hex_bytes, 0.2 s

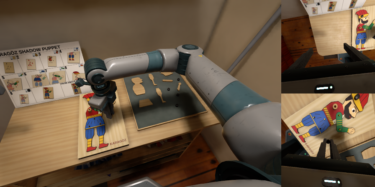R -143 530 332, 0 100 0, 33 0 94, 15. L -523 309 265, 0 100 0, 96 0 28, 128. Base. Head -16 49. Camera 605, 0 75 66, 100 0 0

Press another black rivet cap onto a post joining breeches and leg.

9A969C82B800800800FFF7FF7FC801800800800000800800800800800
